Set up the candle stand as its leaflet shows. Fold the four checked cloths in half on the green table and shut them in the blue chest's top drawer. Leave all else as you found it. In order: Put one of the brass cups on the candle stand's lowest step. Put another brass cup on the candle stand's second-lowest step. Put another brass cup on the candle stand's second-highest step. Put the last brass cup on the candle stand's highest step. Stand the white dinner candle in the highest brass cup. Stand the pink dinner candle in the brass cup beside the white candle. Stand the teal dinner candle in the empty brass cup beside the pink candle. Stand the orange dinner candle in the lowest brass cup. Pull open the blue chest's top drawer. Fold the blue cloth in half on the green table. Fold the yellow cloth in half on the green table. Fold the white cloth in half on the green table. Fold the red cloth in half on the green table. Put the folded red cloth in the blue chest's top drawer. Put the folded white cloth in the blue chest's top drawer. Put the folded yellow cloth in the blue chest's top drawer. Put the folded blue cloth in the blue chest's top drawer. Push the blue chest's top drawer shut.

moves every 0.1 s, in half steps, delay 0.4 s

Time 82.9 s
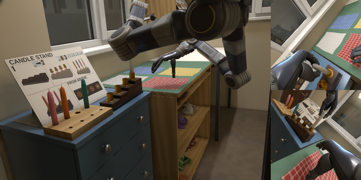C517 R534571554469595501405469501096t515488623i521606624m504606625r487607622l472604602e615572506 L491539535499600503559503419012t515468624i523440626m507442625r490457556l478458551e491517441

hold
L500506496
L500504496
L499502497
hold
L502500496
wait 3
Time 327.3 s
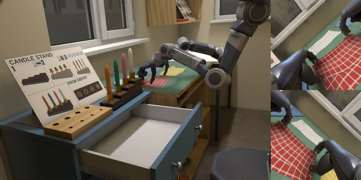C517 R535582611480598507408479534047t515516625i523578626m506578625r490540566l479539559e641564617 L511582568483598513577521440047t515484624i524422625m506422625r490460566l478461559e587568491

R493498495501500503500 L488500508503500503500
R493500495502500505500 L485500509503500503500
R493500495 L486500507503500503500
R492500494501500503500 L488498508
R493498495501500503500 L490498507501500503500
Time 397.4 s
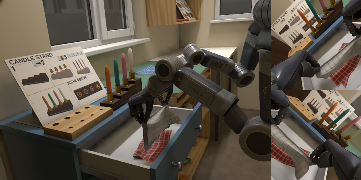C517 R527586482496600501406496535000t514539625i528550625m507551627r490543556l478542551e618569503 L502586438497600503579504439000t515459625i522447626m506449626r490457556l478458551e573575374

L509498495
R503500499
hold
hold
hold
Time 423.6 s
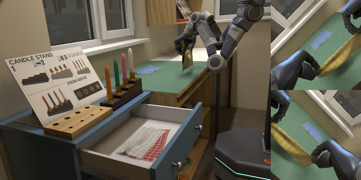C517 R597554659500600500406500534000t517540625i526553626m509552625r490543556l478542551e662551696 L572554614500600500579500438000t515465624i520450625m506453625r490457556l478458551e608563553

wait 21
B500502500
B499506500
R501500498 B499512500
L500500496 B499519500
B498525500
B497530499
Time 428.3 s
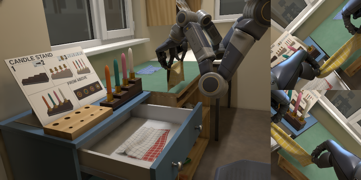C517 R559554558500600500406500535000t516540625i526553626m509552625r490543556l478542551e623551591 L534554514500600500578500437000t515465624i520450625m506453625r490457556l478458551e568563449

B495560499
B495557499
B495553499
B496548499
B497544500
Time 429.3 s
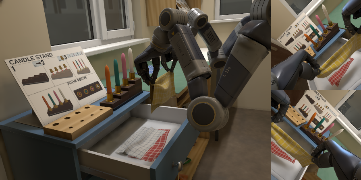C517 R534554493500600501407500536000t517540625i526553626m509552625r490543556l478542551e600551529 L508554449500600500578500437000t515465624i520450625m506453625r490457556l478458551e543563388

B499512500
hold
hold
hold
hold
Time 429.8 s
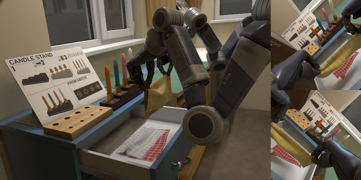C517 R529554480500600501407500536000t517540625i526553626m509552625r490543556l478542551e595551516 L503554435500600500578500437000t515465624i520450625m506453625r490457556l478458551e538563374

hold
hold
hold
hold
hold
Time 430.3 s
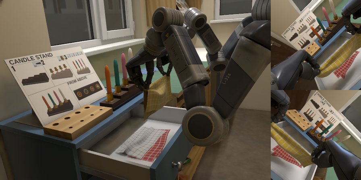C517 R528554479500600500407500536000t517540625i526553626m509552625r490543556l478542551e594551514 L503554435500600500577500437000t515465624i520450625m506453625r490457556l478458551e537563373

hold
hold
hold
hold
hold
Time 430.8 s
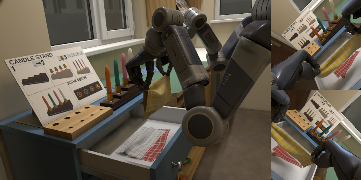C517 R528554479500600500407500536000t517540625i526553626m509552625r490543556l478542551e594551514 L503554434500600500577500437000t515465624i520450625m506453625r490457556l478458551e537563373

hold
R499502502 L499502502
R496506505 L497506503
R490512509 L490514507
R486518511 L484520511
R480524515500498500500 L481524513500498500500
R477528518 L479526517
R479528519 L478528516
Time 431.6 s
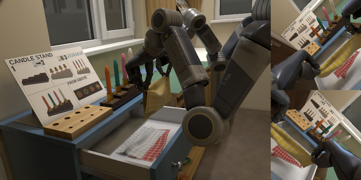C517 R527555479500600500407500536000t516540625i526553626m509552625r490543556l478542551e595552514 L502555435500600500578500437000t515465624i520450625m506453625r490457556l478458551e538563373

R479528519 L478530516
R477528518 L478530516
R477528518500498500500 L478528516
R477528518 L478528516501498503500
R477528518 L478530516
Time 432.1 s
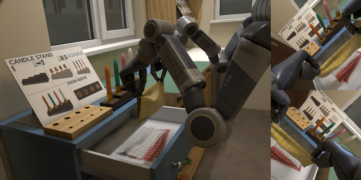C517 R522561483500600500406500535000t516540625i526553626m509552625r490543556l478542551e598554514 L497561439501600500578499438000t515465624i520450625m506453625r490457556l478458551e539565373

R477528518 L476530516
R476528516e503500503 L475528513500500500500
R474528515 L475526513
R474528515 L474526515
R474528515 L475528513
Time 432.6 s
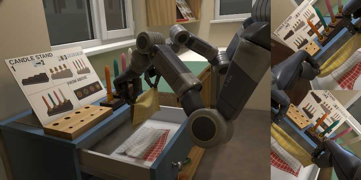C517 R515569489501600500406501534000t516540625i526553626m509552625r490543556l478542551e600555513 L490569444500600500579500438000t515465624i520450625m506453625r490457556l478458551e540565374

R476528516 L475528513
R476528516 L475528513
R477530514 L475530511
R480532511 L481532509
R488536508 L487536505
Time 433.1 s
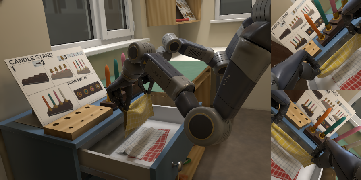C517 R508576492501600500406501534000t516540625i526553626m509552625r490543556l478542551e599555513 L483576448500600500579500438000t515465624i520450625m506453625r490457556l478458551e539565375

R496540505 L495540502
R502540501e513510495 L503540499
R511538496 L512538492
R520536489 L518534488
R525532487 L523530486
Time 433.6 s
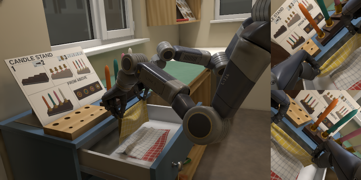C517 R502586496501600500406501534000t516540625i526553626m509552625r490543556l478542551e598556512 L477586451500600500579500438000t515465624i520450625m506453625r490457556l478458551e539564376

R526530485 L527530483498500499500
R526528485499500497500 L527528483e525510487
R528526486 L527526483499500497500
R528526486499500497500 L526526485497500497500
R528526486499500497500 L526526485
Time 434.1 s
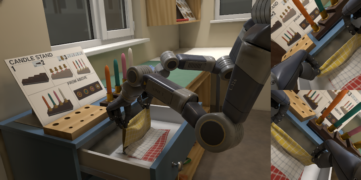C517 R506595494500600500406500534000t516540625i526553626m509552625r490543556l478542551e604560509 L481595449500600500579500438000t515465624i520450625m506453625r490457556l478458551e546568374

R528526486500500496500 L527526483497500497500
R528526486498500495500 L527526483
R526526485e519510491 L526526485497500497500
R526528485500500496500e520510489 L526526485
R528528486500500496500e521510483 L526526485497500497500
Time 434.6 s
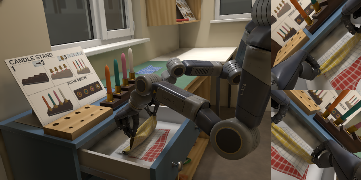C517 R513603489503600499406503534000t516540625i526553626m509552625r490543556l478542551e611565504 L489603445502600498579497439000t515465624i520450625m506453625r490457556l478458551e555572371

R528526486498500495500 L526526485497500497500
R528524486 L527526483497500497500
R529524484499500497500 L527524483
R526520485499500497500 L526518485498500499500
R523514488 L523514486496502498500
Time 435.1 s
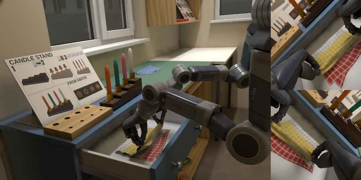C517 R520610486506600498406507534000t516540625i526553626m509552626r490543556l478542551e617568499 L495610441506600496579493439000t515465624i520450625m506453625r490457556l478458551e564574370

R517510490501498498500 L517510490
R511506494 L510506491
R507502499 L504502495
hold
hold
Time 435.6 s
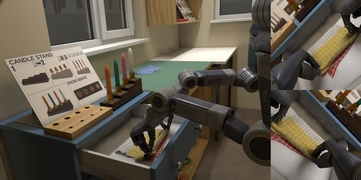C517 R527616482509600496407510534000t516540625i526553626m509552626r490543556l478542551e623572492 L503616437508599493578490439000t515465624i520450625m506453625r490457556l478458551e573575370

hold
R503500499499500497500 L503500497499500497500
R505504498 L506502496
R510506498498500495500 L507506494497500497500
R513506495497500492500 L510508493496500494500
R511508494497500492500 L511508494494500493500
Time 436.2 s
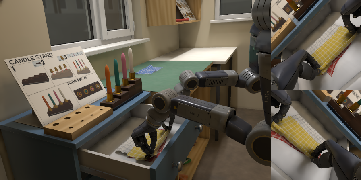C517 R528617481510599497406510534000t516540625i526553626m509552626r490543556l478542551e625572491 L503617436508599493578490438000t515465624i520450625m506453625r490457556l478458551e575576370

R511508496499502493500 L510508493495500496500
R510506498498502495500 L509506495495500496500
R508504497500500496500 L507504494
L503502497499500497500
hold
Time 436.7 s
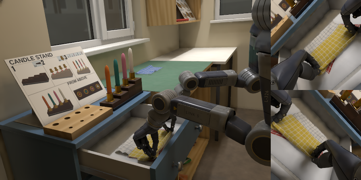C517 R530618480514599495407515533000t516540625i526553626m509552626r490543556l478542551e624572491 L505618435512599491578485439000t515465624i520450625m506453625r490457556l478458551e575576370

R502500501
hold
Ri494485493 L501498498m498514491
Rt501522490i496491496m497491494r500499502l501499501 Lt502477490i500510495m499507494r500501502l500501501
R502498501t500503497i498503499m498502498r500499504l501499502 L501496498t501494497i502496500m500490501r500502506l501501503
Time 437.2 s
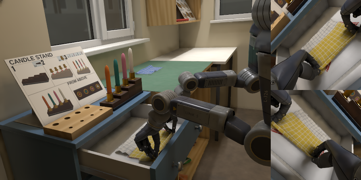C517 R532620479518598494408519534000t516540625i526553626m509552626r490543556l478542551e624572491 L507620435515598488577481440000t515465624i520450625m506453625r490457556l478458551e574575370

R504496502t499490500i500512500m498512500r500497507l501498507 Lt500506500i503485502m500486501l501502507
R503496499t499487500m498513500r500498507 L501496498t499509501i503486500m499485500l500501504
R502496496t499487501i500508500m499510501 L503496499t499510502i502490500m499489499r500500502
R503496497t500495501i500502500m500503501l500500502 L504496500m500495499r500500502l500500502
Rt500499500r500500502 Lt500501500i500499500m500499500r500500502
R503496497i500499500m500499500r500500501 L503496499r500500502
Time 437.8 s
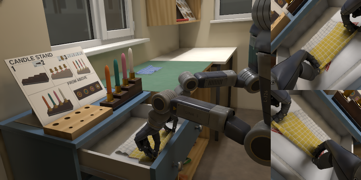C517 R532620479518598494408519534003t516539623i523558625m507557624r490541560l479540554e624572491 L507620434515598488577481440004t516463623i522444626m507444626r490459561l479460555e574576370

R501488498 L503490499r500500502l501500501
R500482500 L500480500r500500502
R497472501e489494519 L497470501l500500501
R497464501e488492523 L497464501
R496460505500500504500e491494516 L497462503503500503500
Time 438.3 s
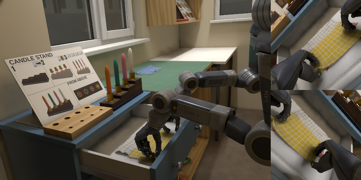C517 R533619479518598494408519534023t515528624i524566626m507566626r490540566l479540559e624572491 L508619434515598488577481440022t515472625i524434625m506434625r490459564l478461558e575576370

R493462506501500507500 L493462506506500507500
R490464507504500511500 L489462506507500510500
R489464506505500513500 L489464506507500510500
R489464506503500512500 L489464506507500510500
R489464506504500511500 L489464506509500510500
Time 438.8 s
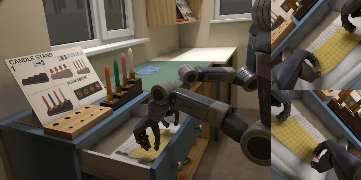C517 R532611479517598494408518534022t515528624i524565626m506565625r490540566l479540559e622571494 L507611435514598489577482439022t515472625i524434625m506435625r490459566l478461560e572575370

R491472505503500508500 L489472504508500508500
R494480504502500505500 L495480502505500504500
L497490501
R500496500501500503500
hold
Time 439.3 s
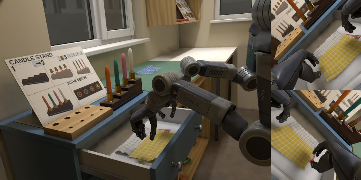C517 R528601482506600498406507534022t515528624i524565626m506565625r490540566l479540559e622571495 L503601437505600496579494438022t515472625i524434625m506435625r490459566l478461560e571575370

hold
hold
hold
hold
L502500501
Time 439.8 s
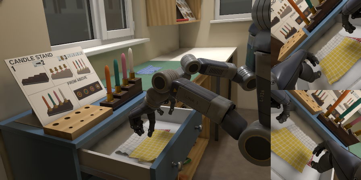C517 R527599482503600499406503534022t515528624i524565626m506565625r490540566l479540559e622571496 L502599437503600498579496438022t515472625i524434625m506435625r490459566l478461560e571575370

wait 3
R498508499t500491500i500509500m500509500 L501506503501500503500t500508500i500492500m500492500
R494516499501500503500t500488500i500513500m500512500 L499516506t500513500i500488500m500488500
R490526498m500510500 L497528512503500503500
R487534499502500505500 L494534513m500495500
R485536500502500505500i500501500e504502495 L494536515502500505500
R485536500502500505500 L494536515504500506500
